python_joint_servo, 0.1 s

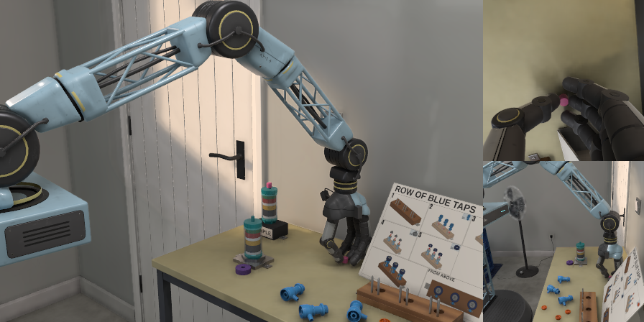R joints 10 63 2 75 -3 41 7, 861 -127 760, 2 0 -100, 97 -24 2, 12, tips 0 -18 175, 30 7 177, 0 17 178, -30 7 177. Torso joints 522. Camera -224 -1079 1387, 60 76 -25, 78 -62 -2
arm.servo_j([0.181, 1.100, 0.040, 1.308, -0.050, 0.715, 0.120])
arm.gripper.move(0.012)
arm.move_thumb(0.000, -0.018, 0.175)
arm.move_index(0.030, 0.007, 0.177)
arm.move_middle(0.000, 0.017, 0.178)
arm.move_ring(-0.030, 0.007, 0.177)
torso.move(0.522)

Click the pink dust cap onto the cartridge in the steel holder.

arm.servo_j([0.164, 1.032, 0.036, 1.379, -0.050, 0.713, 0.135])
arm.gripper.move(0.000)
arm.move_thumb(0.000, -0.014, 0.174)
arm.move_middle(0.000, 0.011, 0.176)
